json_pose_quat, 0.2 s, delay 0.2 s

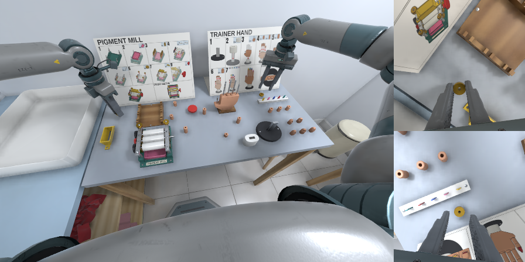R 645 -487 61, 0 0 -100, 52 85 0, 40. L 616 271 43, 0 0 -100, -70 -71 0, 23. Camera 127 -14 500, 56 -11 -82, -19 -98 0
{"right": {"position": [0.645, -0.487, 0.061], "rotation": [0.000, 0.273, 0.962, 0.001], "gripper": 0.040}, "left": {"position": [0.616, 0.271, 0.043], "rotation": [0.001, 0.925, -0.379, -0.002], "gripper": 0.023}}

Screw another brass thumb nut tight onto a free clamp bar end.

{"right": {"position": [0.645, -0.488, 0.061]}, "left": {"position": [0.557, 0.218, 0.107], "rotation": [0.000, 0.980, -0.198, 0.000], "gripper": 0.000}}
